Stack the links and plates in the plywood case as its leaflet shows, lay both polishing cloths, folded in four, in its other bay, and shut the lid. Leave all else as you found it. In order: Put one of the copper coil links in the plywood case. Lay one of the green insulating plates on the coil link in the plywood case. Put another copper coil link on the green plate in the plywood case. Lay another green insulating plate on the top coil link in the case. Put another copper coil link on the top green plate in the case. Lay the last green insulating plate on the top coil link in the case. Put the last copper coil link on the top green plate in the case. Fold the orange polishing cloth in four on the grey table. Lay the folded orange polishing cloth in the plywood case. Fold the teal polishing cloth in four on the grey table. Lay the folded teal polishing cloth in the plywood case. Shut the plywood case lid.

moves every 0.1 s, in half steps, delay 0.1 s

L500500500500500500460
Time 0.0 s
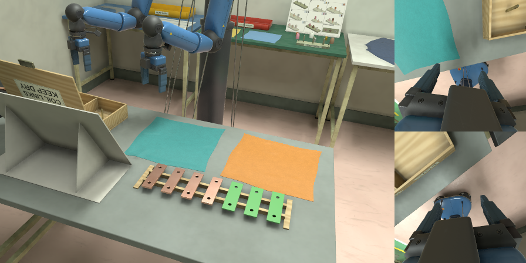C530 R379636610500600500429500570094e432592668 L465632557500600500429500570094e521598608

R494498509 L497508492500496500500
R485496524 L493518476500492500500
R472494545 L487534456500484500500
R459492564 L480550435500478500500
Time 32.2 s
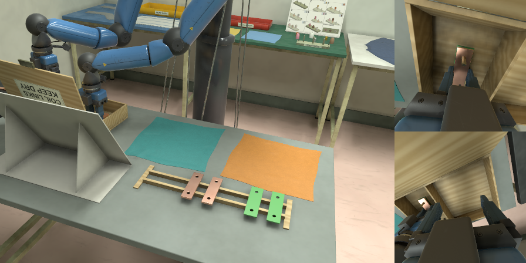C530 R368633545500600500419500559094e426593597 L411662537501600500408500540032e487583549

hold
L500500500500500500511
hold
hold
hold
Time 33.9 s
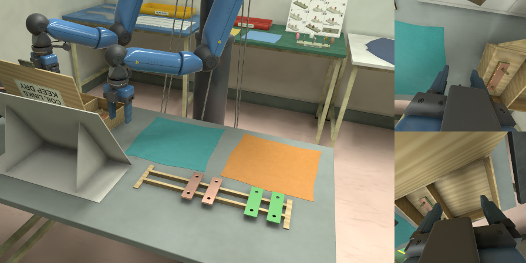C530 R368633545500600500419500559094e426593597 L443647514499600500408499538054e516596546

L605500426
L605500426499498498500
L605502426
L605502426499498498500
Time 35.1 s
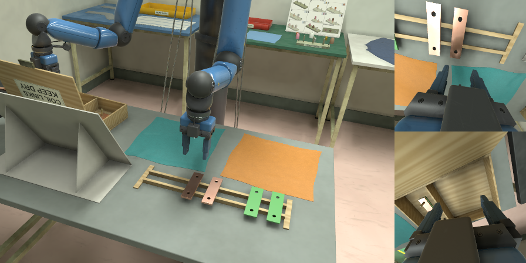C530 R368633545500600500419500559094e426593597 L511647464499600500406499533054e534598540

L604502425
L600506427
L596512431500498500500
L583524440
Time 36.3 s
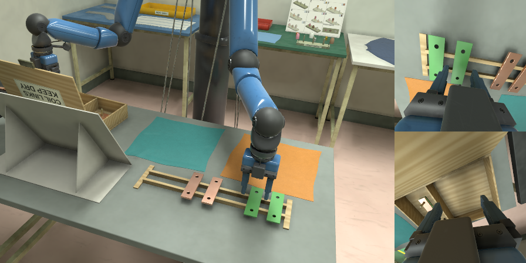C530 R368633545500600500419500559094e426593597 L551657435500600500405500531054e543589514

L500500500
hold
hold
L501514494
L500528490
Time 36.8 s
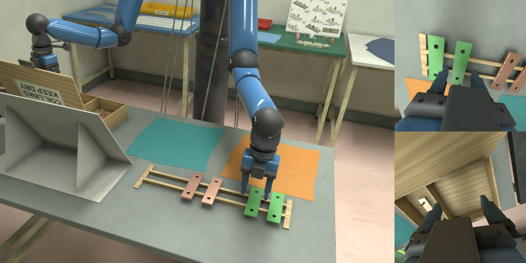C530 R368633545500600500419500559094e426593597 L551657435500600500405500531054e543589514

L500530493502502499500
L500524497
L500514500
hold
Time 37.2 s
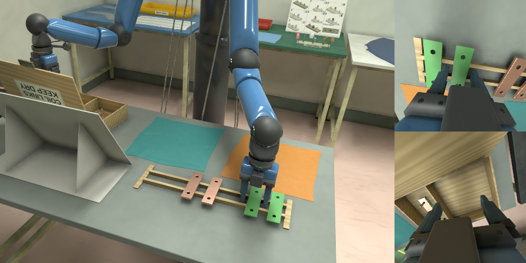C530 R368633545500600500419500559094e426593597 L551663433500600501405500532054e544588511

hold
L500498500500500500472
hold
hold
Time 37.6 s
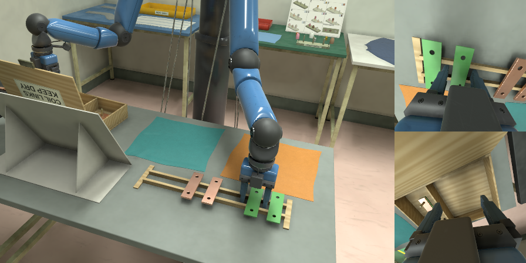C530 R368633545500600500419500559094e426593597 L551664433500600501405500532054e544588510

hold
hold
hold
hold
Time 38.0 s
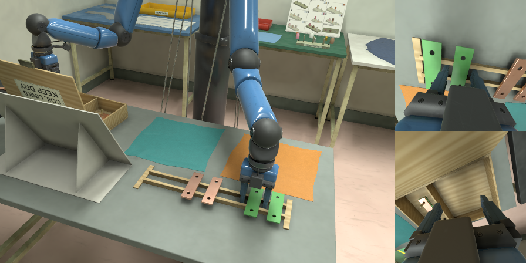C530 R368633545500600500419500559094e426593597 L551664433500600501405500532053e544588510

hold
hold
hold
L500496500
L500476500
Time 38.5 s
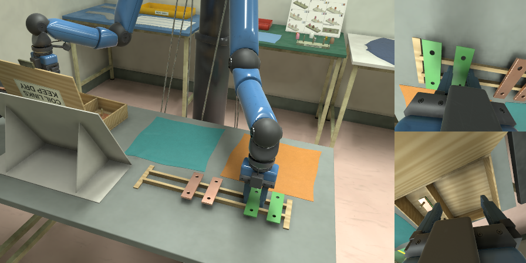C530 R368633545500600500419500559094e426593597 L551663433500600501405500532035e544588510

L497452502
L484434515
L466430528500500500500
L447450540
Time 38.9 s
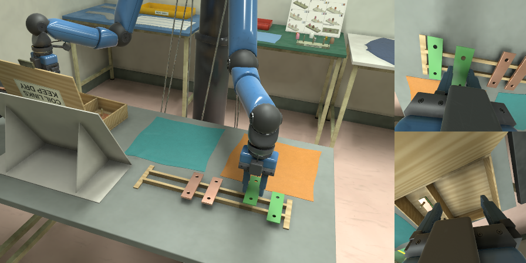C530 R368633545500600500419500559094e426593597 L549654434500600500405500532035e543589514

L433476548
L430492553
L430500553501502502500
L430502553
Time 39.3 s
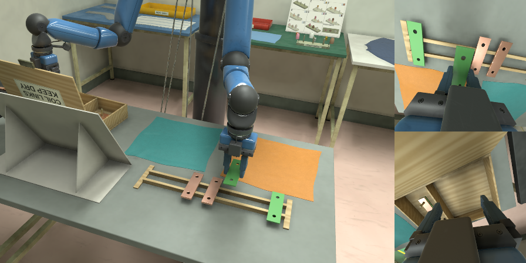C530 R368633545500600500419500559094e426593597 L534647446501600500405501532035e538594524

L430500553500502500500
L430500553500502500500
L430500553
L430500550
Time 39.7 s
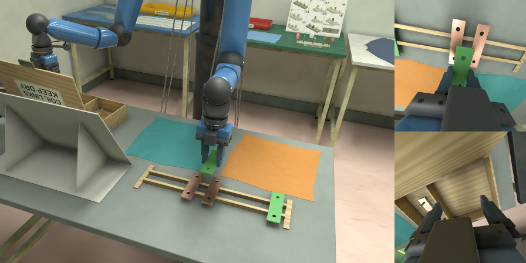C530 R368633545500600500419500559094e426593597 L518647458501600500406501533035e535597534

L430500550501502502500
L431500552
L430500553
L430498553500502500500
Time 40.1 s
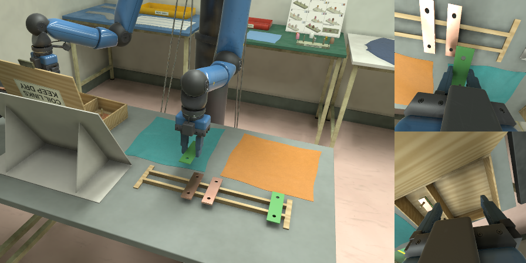C530 R368633545500600500419500559094e426593597 L503647469501600500406501534035e534599542

L431500552
L430500550
L430500550501502502500
L431500552
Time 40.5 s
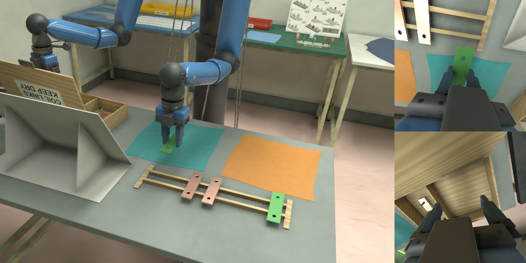C530 R368633545500600500419500559094e426593597 L487647481501600500406501535035e532599546

L430500553
L430500553
L431498552501502502500
L430498550
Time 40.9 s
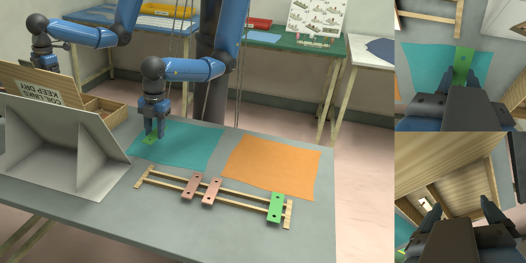C530 R368633545500600500419500559094e426593597 L472647493501600500407501536035e530599547

L428498551
L430500553500502500500
L430500550
L430498550
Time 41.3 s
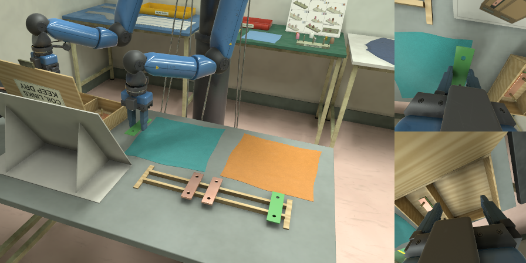C530 R368633545500600500419500559094e426593597 L456647505501600500407501537035e524598547

L431498552501502502500
L430500553
L430498553
L430498550
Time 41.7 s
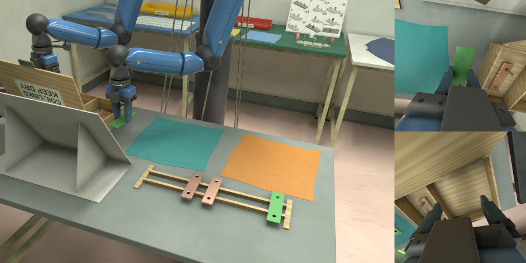C530 R368633545500600500419500559094e426593597 L440647517501600500408501538035e515596546

L430498550501502502500
L431498552
L434498549
L460498530
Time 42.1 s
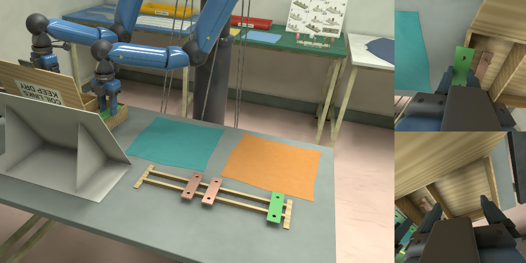C530 R368633545500600500419500559094e426593597 L425647529501600500408500539035e504592547

hold
hold
hold
hold
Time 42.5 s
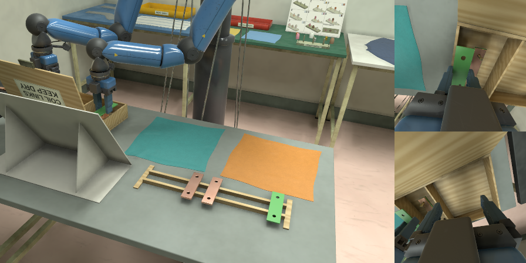C530 R368633545500600500419500559094e426593597 L422647531500600500408500539035e500591548

L500500500
L489500508
L473500520500502500500
L471498522
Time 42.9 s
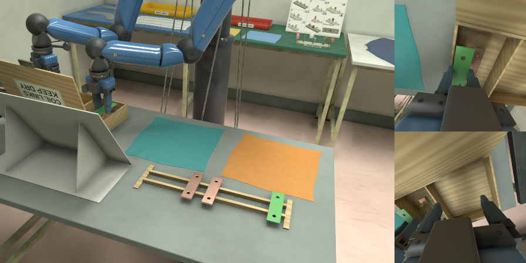C530 R368633545500600500419500559094e426593597 L421647532500600501408500539035e499590548

L487498512
hold
hold
hold
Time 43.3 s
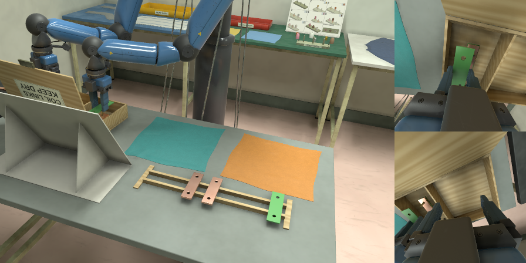C530 R368633545500600500419500559094e426593597 L417647535500600500408500540035e496589548

L500500500
hold
hold
hold
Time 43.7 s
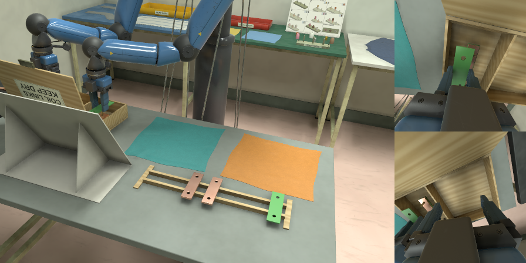C530 R368633545500600500419500559094e426593597 L417647535500600501408500540035e496589548

hold
L486508505
L474518512
L471520514497500500500
L472518513
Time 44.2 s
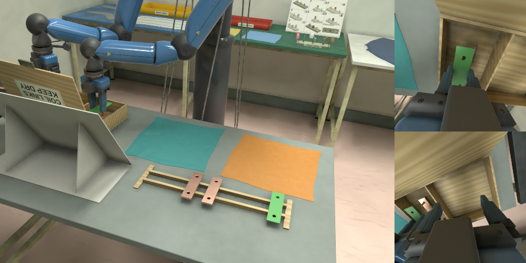C530 R368633545500600500419500559094e426593597 L415649536500600501408500540035e493587549

L483514508
L496512501
L502514499
L502518499
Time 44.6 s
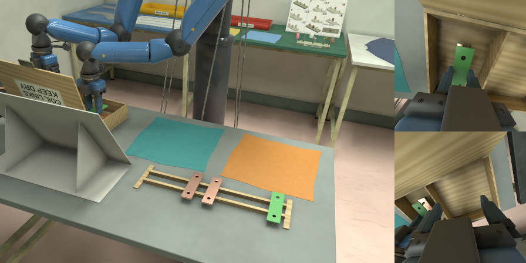C530 R368633545500600500419500559094e426593597 L411653538501600499408501540035e489585549

L500524500
L500528500
L501526502
L501522502
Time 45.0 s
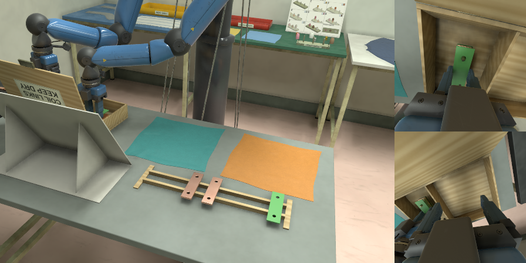C530 R368633545500600500419500559094e426593597 L411658537500600499408501540035e488584549

hold
hold
L500500500
hold
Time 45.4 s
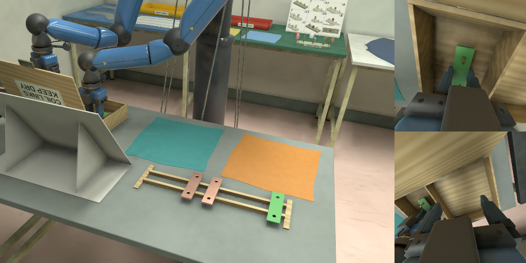C530 R368633545500600500419500559094e426593597 L411661538500600499408500540035e488584549

hold
L500500500500500500511
hold
hold
hold
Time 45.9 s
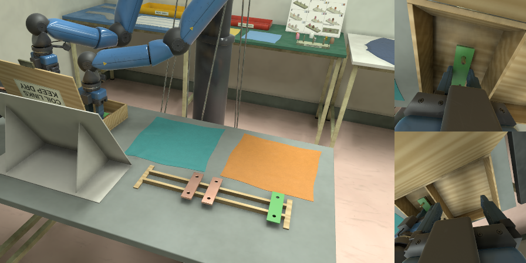C530 R368633545500600500419500559094e426593597 L411661538500600500408500540036e487583549

L500494500500500500508
L502476499
L505454496
L523438480
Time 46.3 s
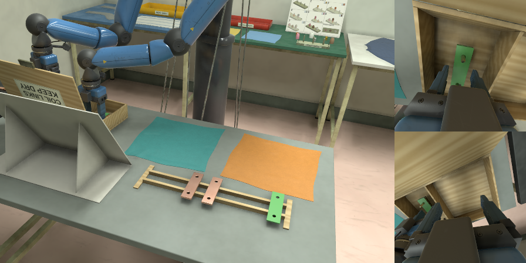C530 R368633545500600500419500559094e426593597 L411658537500600500408500540054e488584549

L546436461500498500500
L570460440
L587488422500498500500
L594500415500496500500
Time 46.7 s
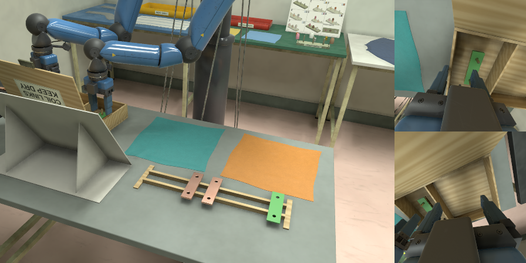C530 R368633545500600500419500559094e426593597 L422647527500600500408500539054e498590547

L595502416
L593500418500498497500
L593500418500498497500
L595500416500496500500
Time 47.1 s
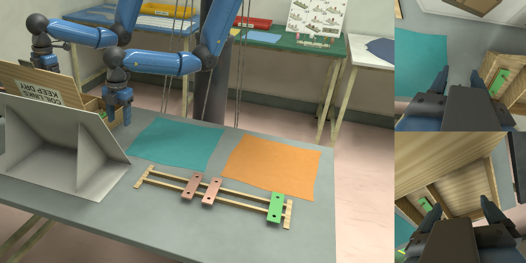C530 R368633545500600500419500559094e426593597 L440647510500600500407500537054e513595544

L595502416
L595502416499498498500
L592500416499498498500
L592500416499496498500
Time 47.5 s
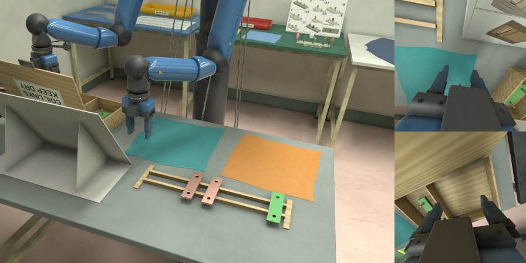C530 R368633545500600500419500559094e426593597 L463647489499600500406499535054e522597542

L594500415
L594500415499498498500
L592502416500498500500
L592506419500498500500
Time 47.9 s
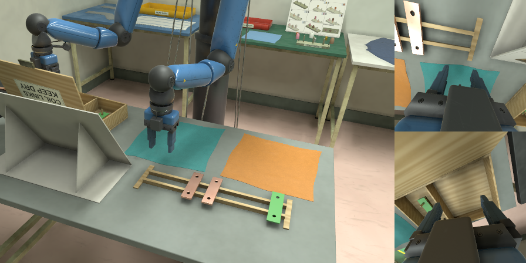C530 R368633545500600500419500559094e426593597 L484647470500600501406499533054e527597538

L587514422499496498500
L574526432
L561534444
L546534458
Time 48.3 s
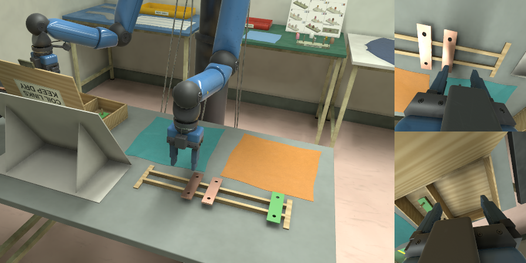C530 R368633545500600500419500559094e426593597 L501651454500600501405499531054e529596530

L533530470
L516516485
L505504496
hold
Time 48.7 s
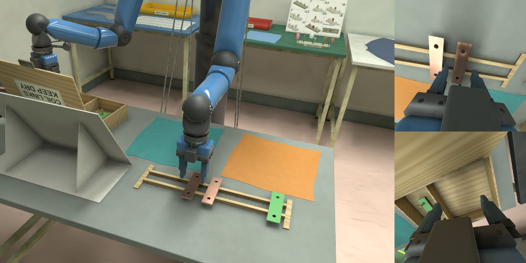C530 R368633545500600500419500559094e426593597 L507657449500600500405500531054e530594525

hold
hold
L500516493
L499530488500502500500
L498530491
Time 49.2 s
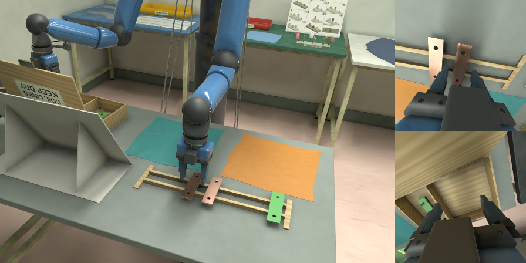C530 R368633545500600500419500559094e426593597 L507659448500600500405500531054e530594525

L499524496
L500514500
hold
hold
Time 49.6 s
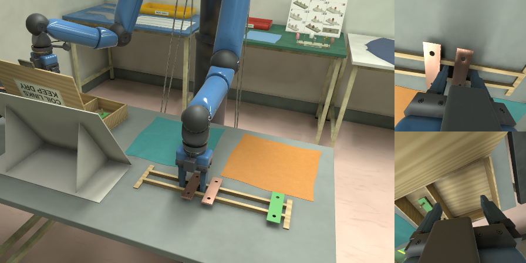C530 R368633545500600500419500559094e426593597 L507664447500600500405500532054e529593523

L500498500498500501468
hold
hold
hold
